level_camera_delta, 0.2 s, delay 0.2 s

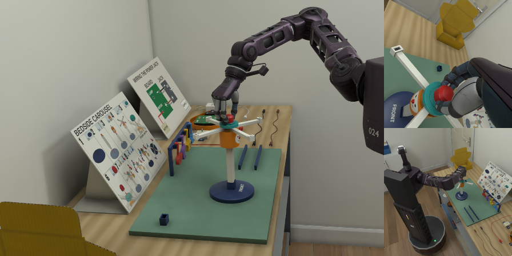R 75 468 1385, 0 100 0, -73 0 -69, 22, tips 13 22 104, 21 56 105, 5 57 105, -8 33 51, -18 33 46. Base. Camera 730, -2 34 94, 100 7 0

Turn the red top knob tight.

R501501499500570500485t501514496i499494499m500491497r499500498l500501498 B500500500
